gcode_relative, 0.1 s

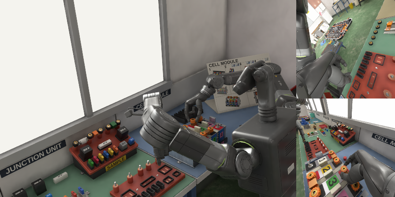R 445 -29 983, -35 49 -80, 82 58 0, 11, tips 15 29 124, 16 64 125, 6 45 62, -10 43 56, -22 42 51. L 329 330 1005, 0 0 -100, 83 -56 0, 20, tips 15 -22 124, 15 -71 126, 7 -43 74, -10 -40 66, -22 -39 59. Base. Camera -412 1020 1724, 68 -61 -41, -69 -72 -8

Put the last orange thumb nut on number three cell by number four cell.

T1 G91 G1 X-0.1 Y0.2 Z-1.5 A0.0 B0.0 C0.0 S0.0
T2 G91 G1 X0.0 Y0.0 Z0.0 A0.0 B0.0 C0.0 S20.2
